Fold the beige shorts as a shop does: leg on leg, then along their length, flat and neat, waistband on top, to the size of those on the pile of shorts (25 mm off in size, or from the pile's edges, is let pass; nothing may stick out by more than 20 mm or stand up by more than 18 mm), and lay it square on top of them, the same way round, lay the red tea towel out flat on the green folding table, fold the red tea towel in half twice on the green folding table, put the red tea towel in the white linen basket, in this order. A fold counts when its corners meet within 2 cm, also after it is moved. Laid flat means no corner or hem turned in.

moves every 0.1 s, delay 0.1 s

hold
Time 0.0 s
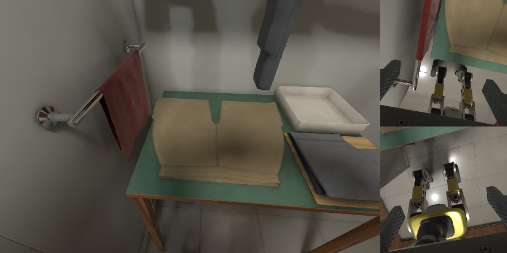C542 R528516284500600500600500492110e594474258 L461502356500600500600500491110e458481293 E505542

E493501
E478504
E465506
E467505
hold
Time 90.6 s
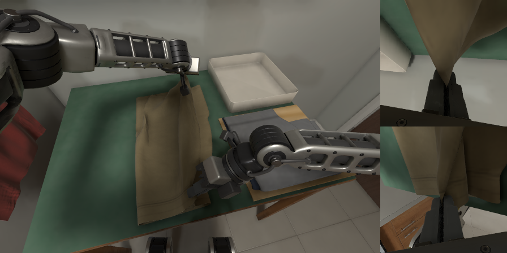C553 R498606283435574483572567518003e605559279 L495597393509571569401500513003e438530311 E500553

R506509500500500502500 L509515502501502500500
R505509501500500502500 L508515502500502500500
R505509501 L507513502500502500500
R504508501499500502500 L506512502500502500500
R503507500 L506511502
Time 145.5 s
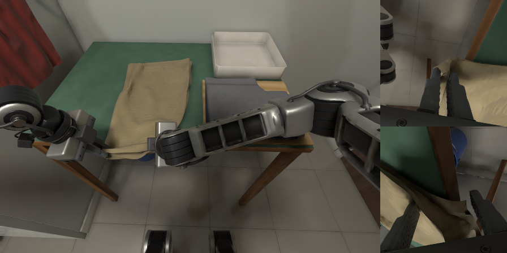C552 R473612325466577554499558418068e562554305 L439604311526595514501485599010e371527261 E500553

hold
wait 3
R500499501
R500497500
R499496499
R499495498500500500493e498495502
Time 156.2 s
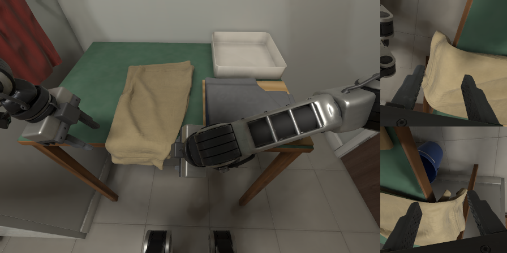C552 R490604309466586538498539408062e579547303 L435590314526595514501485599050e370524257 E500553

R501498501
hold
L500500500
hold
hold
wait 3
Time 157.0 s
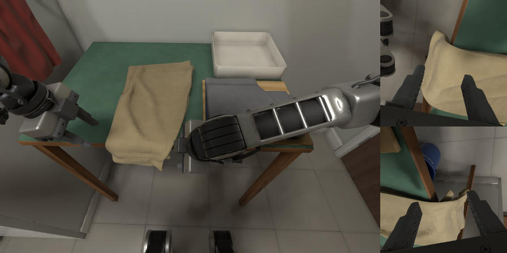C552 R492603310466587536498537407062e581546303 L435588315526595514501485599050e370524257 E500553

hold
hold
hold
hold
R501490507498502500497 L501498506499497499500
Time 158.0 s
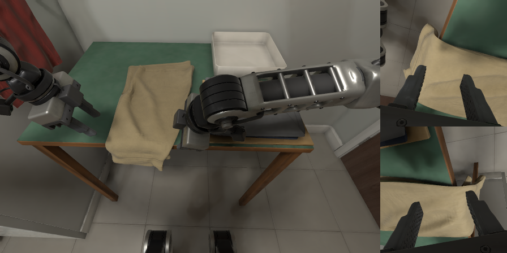C552 R493590318469589533489531405059e582539304 L436586323526595514487489599047e372523262 E500553

R502482527494510501500 L502494522497487498500e507495516
R502490528494510502497 L502495523497487498500
R502497529494511504500 L503495525497486498500
R501500529494513506497 L503496524497485498497
R501500530494514506500 L503497524497484498500
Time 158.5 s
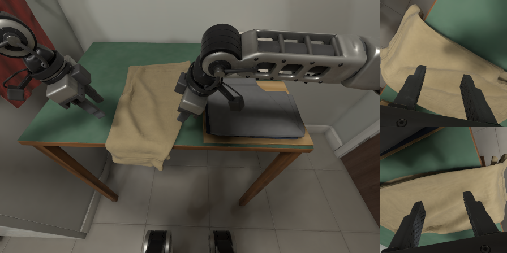C552 R494584334471591528469519407048e581535305 L437584335526596515463496593047e376520272 E500553

R501500531494515506497 L502498525497484498500
R501500530494515506500 L502499525499484498500
R501500530494515506500 L503500525502483498500
R502500528496516506500 L503501525504483498500
R502500527498516505500 L502502525504483498500e508496510
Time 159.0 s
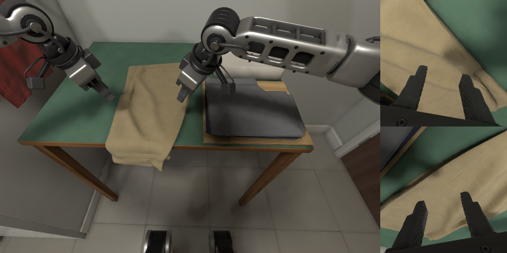C552 R495584350468591526443503418046e578537305 L439583349524595521436499577044e382519280 E500553

R502501527501517504500 L502502524504483498500
R502502527503517503500 L502502523504483498500
R502504525504517502500 L502504522504483498500
R503504523504517501500 L502504522504484498500
R503505522504516501500 L502505520504485498500
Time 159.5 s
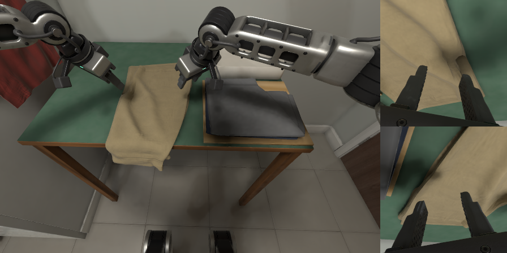C552 R496585364472588539420501440046e574539307 L440585361519592535415498552044e387518286 E500553

R503505521504516502500e490499503 L501505519504485498500
R502506519503515502500 L502506518503485498500
R503506517503514501500 L502506516503486499500
R503506515503513501500 L501506514503487499500
R502506513503512502500 L501506513503488498500
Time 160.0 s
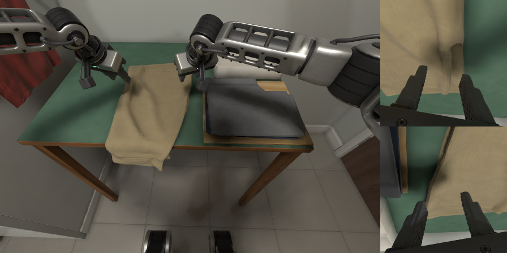C553 R497588375483585550406502465046e568539308 L441587371511589544404498527044e392519291 E500553

R502506511502511502500 L501507512502489499500
R502505510502511501500 L501507510502490499500
R502504509502510501500 L501506509502491499500
R501504507502508501500 L500505507502492499500
L500503504
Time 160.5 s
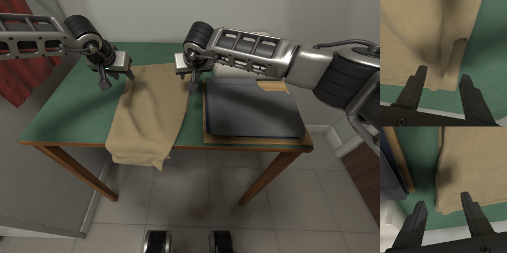C552 R499591380491582556401500485046e563541309 L442591377504587549400500508044e397521296 E500553

R500501501 Le502496501
L500500500500499500500
hold
hold
B501500500
B509500500
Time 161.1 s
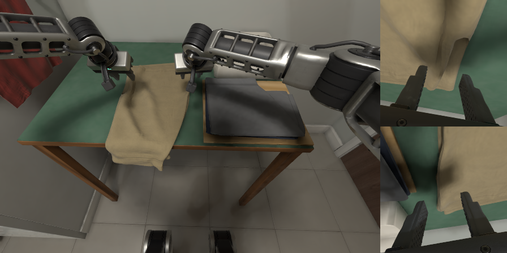C553 R499591381492582557401500487046e562542309 L442591378502587550400500505044e398520297 E500553

B523500500
B538500500
B549500500
B555500500
B555500500
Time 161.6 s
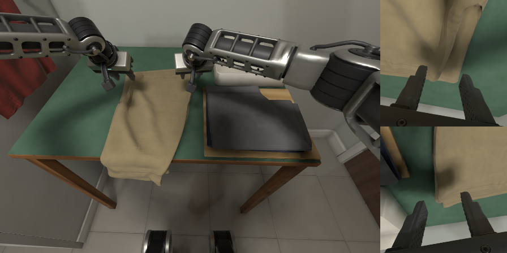C552 R499591381492582557401500487046e562542309 L442591378502587550400500505044e398520297 E500553

L500500500 B549500500
B538500500
B523500500
B508500500
hold
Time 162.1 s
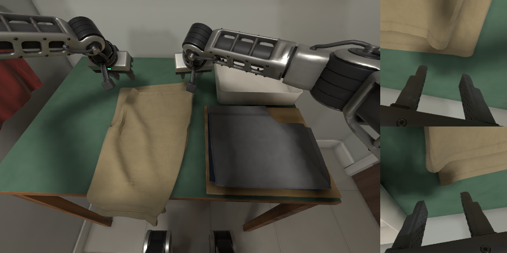C553 R499592381492582557401500487046e562542308 L442592377502587550400500505044e398520296 E500553

hold
hold
hold
hold
R500502498498501500500 L500502499498501497500
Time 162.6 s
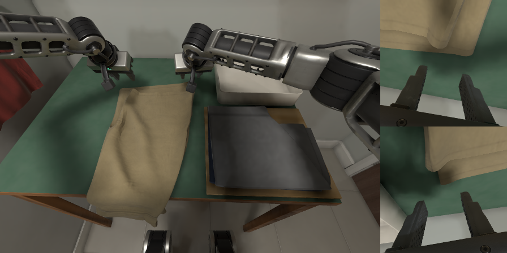C553 R499591381492582557401500487046e562542308 L442591377502587550400500505044e398520297 E500553

R501504497496502500500 L500504498495501493500
R501506496494502499500 L500506497492502491500
R501507495492502499500 L500507496491502489503
R501507494491503499500 L500508495490502488500
R501507493491504500500 L501508495489503487500
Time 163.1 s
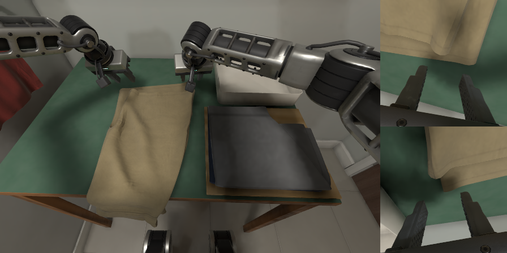C553 R499594379495587550401500490046e560542309 L442594376515590540401513507047e396523296 E500553

R502508493491504499500 L502508496489503486500
R502508493491503499500 L501507495490503486500
R501508494492503499500 L501506495490503487500
R502507495493503499500 L501506496491503488500
R501506495493503500500 L501505497492502490500
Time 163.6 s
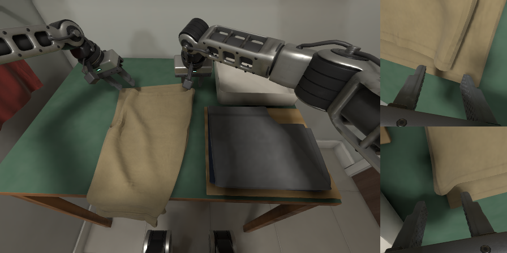C552 R500598376499594535400500497046e555542309 L442598374539590521408539506047e397531296 E500553

R501504496494502500500 L500504497494501492500
R500502497 L501502498497501495500
L500501499
hold
hold
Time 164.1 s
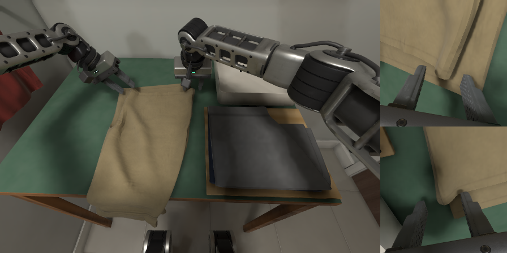C553 R500600374500596528400500499046e553542309 L443599372551585512414551505047e400536297 E500553

R500502501 L500502501
R499504502 L500504501500500499496
R499507502 L501506501499500498500
R499508502500500500497 L502507501499500497497
R499508501 L503506501500500497500
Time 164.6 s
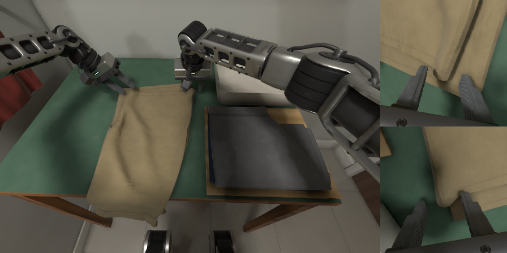C552 R500602375500596528400500499045e552543309 L443601373552585511415552504040e400537298 E500553

R500507501 L503506500
R500506500 L503505500500500499500
R500506500 L503504500
L502502500
L501501500500500500497
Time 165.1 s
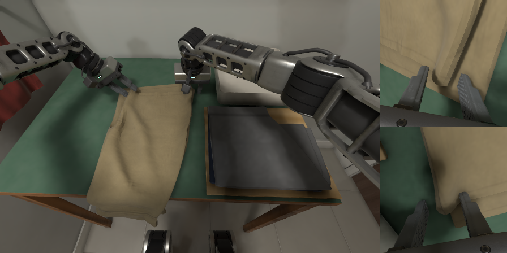C553 R500606375500596528400500499043e550545308 L444604373555583511416554504040e402539298 E500553

L500500500500500500497
L500500500
hold
R500500500
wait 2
R500500500500500500493 L501501500500500500496
R500500500500500500487 L502501500500500500491
L502502500
R500500500500500500492 L501502500500500500494
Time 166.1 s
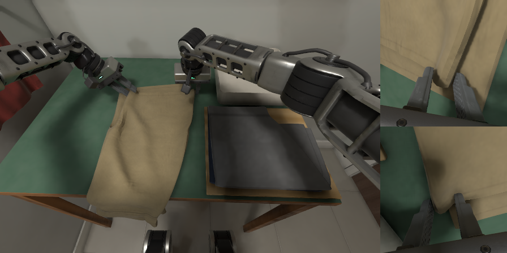C552 R500606375500596528400500499030e550545308 L445604373555583511416554504028e402540298 E500553

L501502500
R500500500500500500494 L500502500500500500492
hold
R500500500500500500494 L499502500500500500495
L499502500
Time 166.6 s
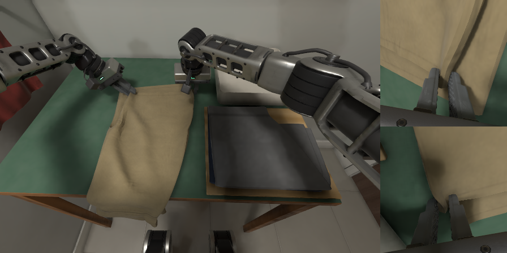C552 R500605375500596528400500499016e550545308 L445605373555583511416554504014e402540298 E500553

L498502500
hold
hold
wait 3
R499501499
hold
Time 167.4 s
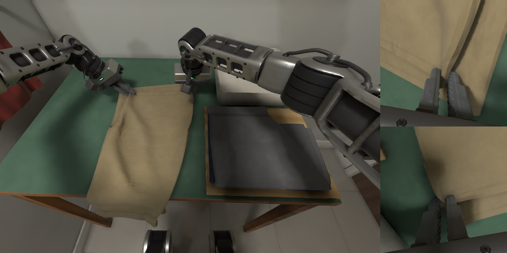C552 R500605375500596528400500499009e550545308 L444606373555583511416554504011e402541298 E500553

hold
hold
R500501500500500500495 L500500500500500500494
R500501500500500500495 L500500500500500500494
hold
hold
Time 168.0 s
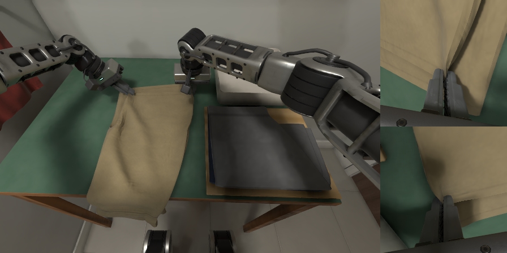C552 R500606375500596528400500500003e550545308 L444606373555583511416554504004e402541298 E500553

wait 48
R500495501500500501500 L499497500
R500490502501499502500 L497495501500499500500
R499489503501499503500 L495494502
R499492504501498503500 L495494502500499500500
R499496505502498504500 L494495502500497500500
R499498506502498505500 L493497503501496499500
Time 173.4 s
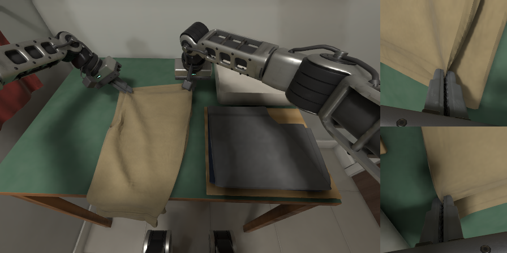C552 R499602376496596529400496498003e552544309 L443603373554583512416554503003e402539298 E500553

R498500507502497505500 L492499503501496499500
R498500508502497505500 L491500503500497499500
R498501508502498505500 L491500504500496500500
R498501509502498505500 L491500504501496500500
R498500510501498505500 L490500504501496500500
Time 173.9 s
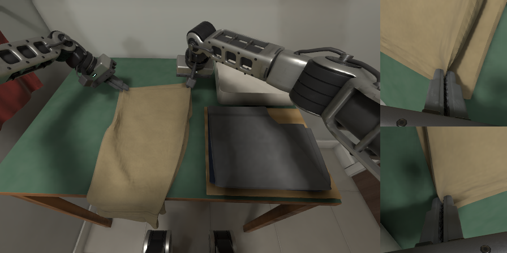C553 R497601379484593532401486492003e554545308 L440602375555582516417556498003e400539297 E500553

R498500511501498504500 L489500504500496500500
R498501511502498503500 L489500504500496500500
R499501510502498503500 L490501504500497500500
R500501509501499503500 L490501503500497500500
R501501508501499502500 L492501502500497500500
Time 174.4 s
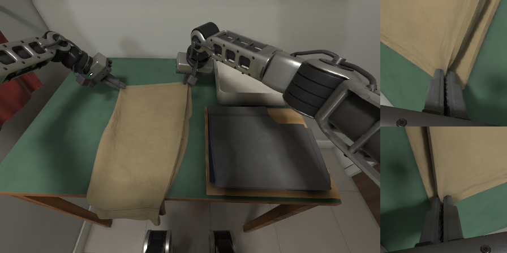C552 R494601384474591533403477487003e552546308 L436602377555581520419558493003e399540297 E500553

R502501505 L492501502
L494501501
hold
hold
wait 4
R504502502500501500500 L498501500500499501500
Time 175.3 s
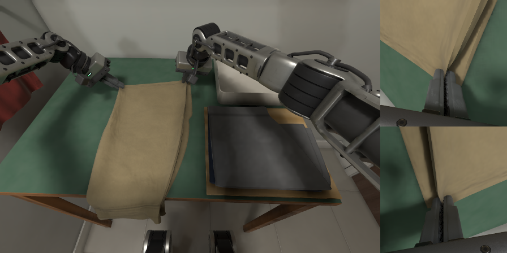C552 R493601386471590534404475485003e550546308 L435602378556580521419558492003e400540297 E500553

R502503503500500501500 L501502500500499500500
R501504504499500503500 L503504500500498499500
R500505504499499504500 L503505500501498498500
R500506503499499504500 L502505500500499498500
R500506503500500504500 L502506501499499497500
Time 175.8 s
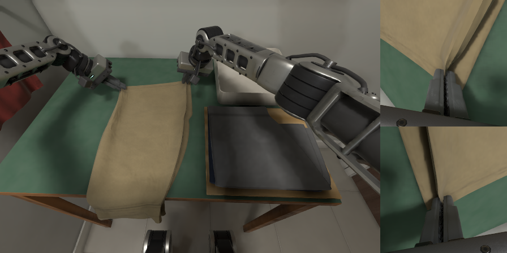C552 R493603387466588532406469485003e549547308 L436604378557579523421560490003e399541296 E500553

R500506503500500504500 L502506501
R500506502500500503500 L501504500500500498500
R500504501
L500501500
hold
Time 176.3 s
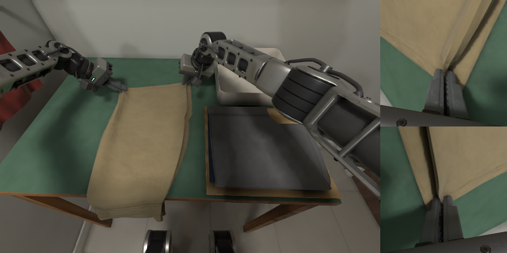C552 R493605388461586532408464485003e548548307 L437606378560577523423563489003e400543296 E500553

R500502500499500500500
hold
hold
hold
L501499501500500500511
L501497502
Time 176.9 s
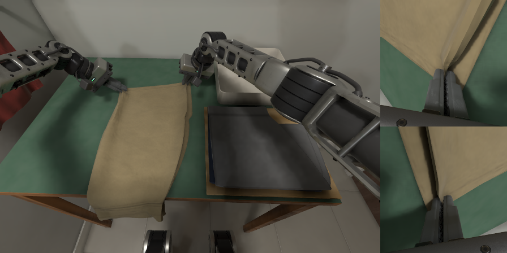C552 R493605388461586532408464485003e547548307 L437606378560577523423563489003e400543297 E500553

hold
hold
L501500500
hold
hold
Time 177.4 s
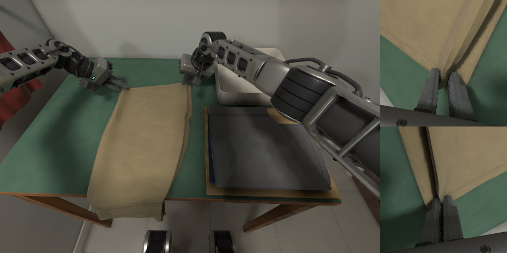C552 R493605388461586532408464485003e547548307 L437605379560577523423563489014e401543297 E500553

hold
R501502500 L495498500500500500510
R502502500 L491497500500500500514
R503502500 L487497499
R504502500 L486497499
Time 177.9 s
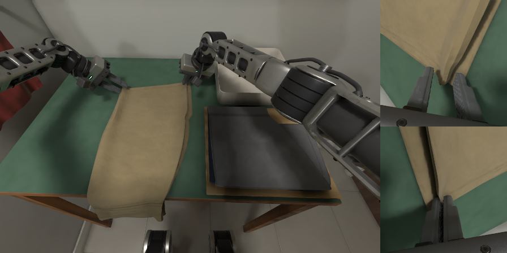C552 R493605388461586532408464485003e547548307 L435604378560577523423563489028e400543297 E500553

R505502500 L487498499
L490499499
R503502500 L494500499
L498500500500500500503
hold
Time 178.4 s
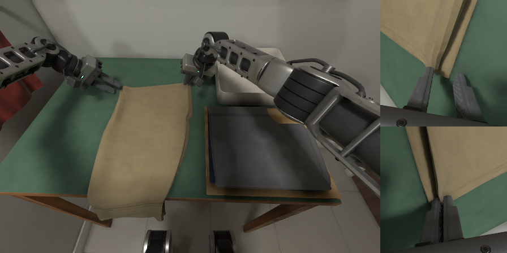C552 R495605388461586532408464485003e549549307 L429603378560577523423563489028e399542296 E500553

hold
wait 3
R500500499500500499510
R499499499
hold
R498499500
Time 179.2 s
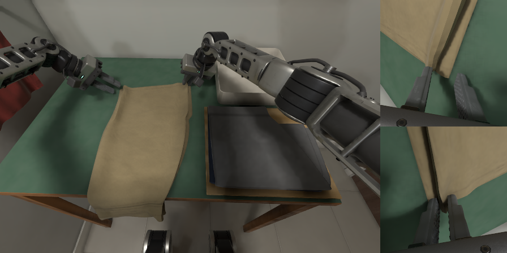C553 R494605388461587532408464485013e549549307 L430603378560577523423563489031e399542296 E500553

hold
hold
hold
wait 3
R505500500500500498507 L497498499500501503500
R509500499501500495514 L494497498501502507500
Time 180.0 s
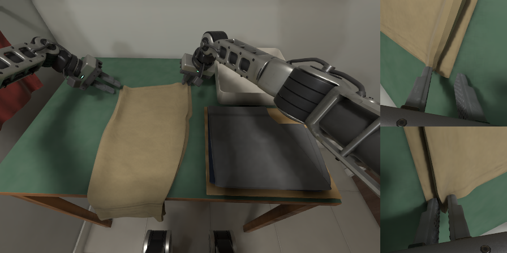C553 R494605388462587532408465485017e549548307 L429603378559577523423563489031e399542296 E500553

R509497498502500493500 L493495497502503510500
R507494497501499492506 L494494496502504511504
R504488494501498492500 L496492494503505511500
R502483491502497491503 L498491493504507511500
R502482489502495491500 L501489492505509511500
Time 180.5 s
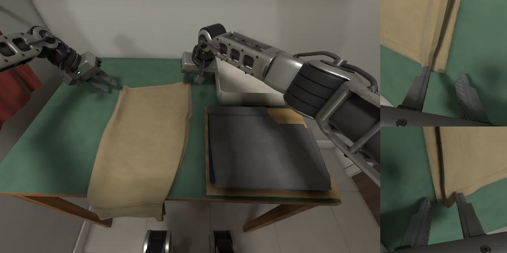C553 R498601386473590533404478482036e552546308 L427600375546586522412547498035e395537294 E500553

R500483488502493492504 L505488492506510511505e491482493
R498484489502493493500 L510488492506510510500
R496484489502493493500 L513487491506510510503
R496486489501493494500 L514488491505509509500
R496487489501493495504 L515488491505508508500
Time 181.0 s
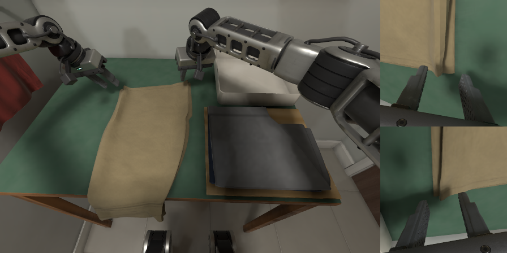C553 R497592380483592535405493470040e557541309 L431593371532591525406528520043e390529291 E500553

R496489491501494495500 L515490492504507507500
R496492492501496496500 L514491494503506505500
R497496495501498498500 L508495497501504503500
hold
hold
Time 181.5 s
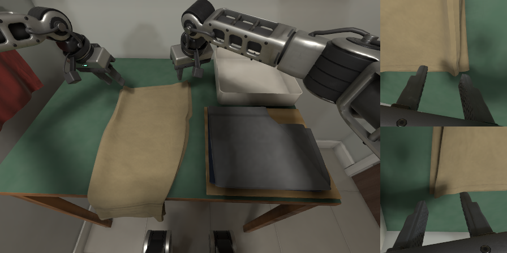C552 R495588376486593535407500463044e558538310 L437589368526593528406517531043e390524290 E500553

hold
R498500504499501501497 L501501503499498500497
R496501508499502502500 L502501506498496501492
R495502510499503502494 L502502508498495501500
R496504511499504503488 L501502509498494502494
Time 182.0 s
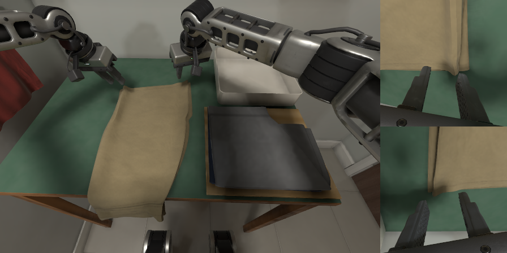C553 R494588378485593534407498464034e556538310 L438589370524593527405517527035e391524291 E500553

R496505512499504503500 L501504509497494502500
R496507512499505503492 L501505510497494502493
R497508511499505504500 L500507510496493502500
R498510510499505504492 L500508510496492502492
R499512510498506504500 L501510509497492502500
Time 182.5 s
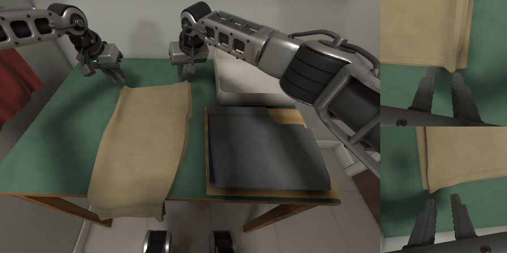C552 R492592384482592534404491473013e548539309 L438592375518596523402515514014e398525297 E500553

R498513509498506504495 L500511508497492502495
R499513507499505504500 L499512508496492502500
R500513506499505504495 L500513507496492502492
R501514505499504503500 L499514506497493502500
R501515503 L498515504498495502500
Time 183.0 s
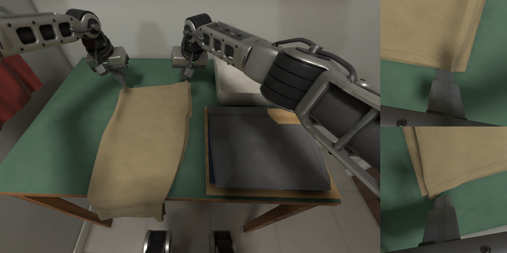C553 R492599388478592533403483483000e540541308 L438599379511598519401512498000e407528302 E500553

R503515502500501500500 L495517503
R505514501 L492517503
R506511500 L489513502
R507509500 L490508501
L493504500
